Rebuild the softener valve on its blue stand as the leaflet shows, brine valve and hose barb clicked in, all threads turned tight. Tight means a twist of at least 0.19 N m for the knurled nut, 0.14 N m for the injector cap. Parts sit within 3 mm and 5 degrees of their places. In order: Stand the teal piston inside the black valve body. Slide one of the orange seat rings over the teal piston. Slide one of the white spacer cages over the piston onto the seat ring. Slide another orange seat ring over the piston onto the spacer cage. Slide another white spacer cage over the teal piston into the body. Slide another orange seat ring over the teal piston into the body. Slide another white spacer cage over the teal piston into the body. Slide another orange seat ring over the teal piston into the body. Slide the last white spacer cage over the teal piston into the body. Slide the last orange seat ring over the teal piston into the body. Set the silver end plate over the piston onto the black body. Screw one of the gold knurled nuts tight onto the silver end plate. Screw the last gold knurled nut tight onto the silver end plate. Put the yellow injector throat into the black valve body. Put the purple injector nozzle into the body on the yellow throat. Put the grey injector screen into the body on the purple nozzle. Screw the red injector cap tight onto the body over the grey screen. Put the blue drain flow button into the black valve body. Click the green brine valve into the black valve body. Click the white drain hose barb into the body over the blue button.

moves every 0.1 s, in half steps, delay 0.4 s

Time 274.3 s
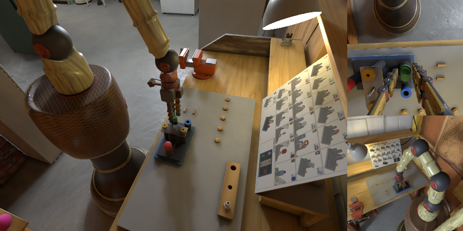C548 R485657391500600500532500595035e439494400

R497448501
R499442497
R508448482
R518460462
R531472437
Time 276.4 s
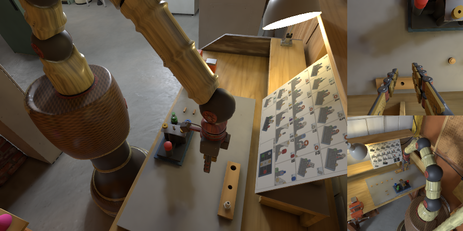C548 R518649326499600501532499595035e452510367

R519518460
R509506480
hold
hold
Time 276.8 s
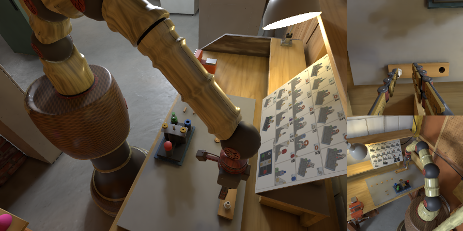C548 R527655309499600501532499595035e458526356

hold
R499514502
R501532503
R498542504
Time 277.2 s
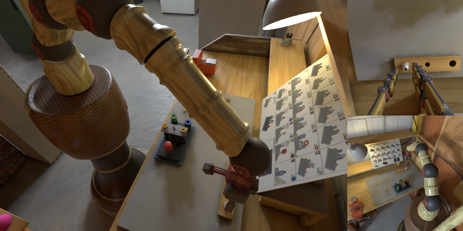C548 R531659301499600500532500595035e460531353

R499538502
R497530503
R497522503
R497510501
